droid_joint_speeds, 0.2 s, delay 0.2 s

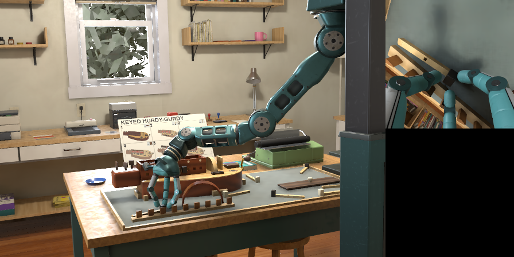R joints -51 35 51 47 -55 127, 364 496 39, -18 23 -96, -1 -97 -23, 29, tips 0 -23 152, 20 11 153, -20 11 152. Torso joints 683. Base. Camera -971 1074 503, 88 -46 -14, -47 -88 -3

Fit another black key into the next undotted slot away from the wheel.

[0.00, 0.00, -0.01, 0.00, 0.01, 0.00, 0.80, 0.000, 0.000, 0.000, 0.000, 0.000, 0.000, 0.000, 0.000, 0.000, 0.000, 0.000, 0.000, 0.00]
